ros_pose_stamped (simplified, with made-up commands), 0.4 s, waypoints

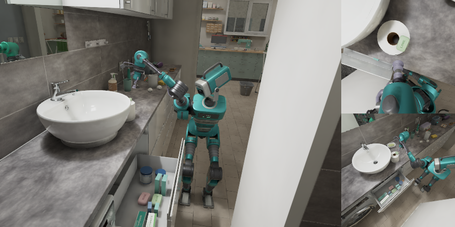R 313 -469 555, 15 -22 -96, -87 -49 -2, 40. Camera 1525 -147 908, -92 -7 -38, -10 99 5
pose: {position: {x: 0.3134, y: -0.4686, z: 0.5548}, orientation: {x: 0.856, y: -0.499, z: 0.122, w: 0.059}}
gripper: {position: 0.0400}

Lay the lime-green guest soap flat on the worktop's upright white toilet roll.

finished: true
